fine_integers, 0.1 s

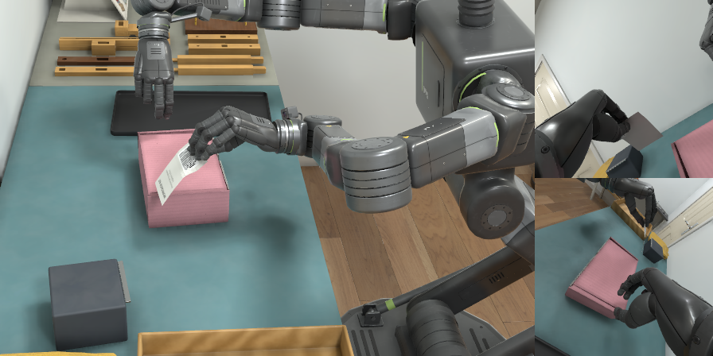R 624 -101 910, 4 -1 -100, -6 100 -1, 22, tips 15 28 124, 24 65 125, 7 65 125, -10 40 66, -22 39 60. L 563 150 965, 84 15 -53, -53 -1 -85, 0, tips 14 -43 123, 16 -53 126, 4 -53 124, -12 -48 120, -27 -50 109. Base. Camera 611 1386 1722, -12 -83 -55, -99 10 5
62450,-10096,91006,-1003,31051,-138,2191,1522,2819,12418,2365,6494,12526,653,6526,12538,-1013,4009,6626,-2159,3913,5979,56271,14958,96454,-16450,15022,-7575,0,1395,-4330,12336,1643,-5290,12565,391,-5331,12444,-1192,-4828,11984,-2731,-4955,10933,0,0,0

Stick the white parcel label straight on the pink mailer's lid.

62444,-10097,91069,-999,31045,-144,2183,1509,2812,12374,2371,6513,12531,652,6524,12590,-1004,4012,6697,-2135,3920,5979,56616,9587,96140,-16234,15106,-7484,0,1625,-6319,11449,1943,-3490,11765,394,-4811,12186,-1194,-4832,11982,-2721,-4994,10920,-5,0,-1
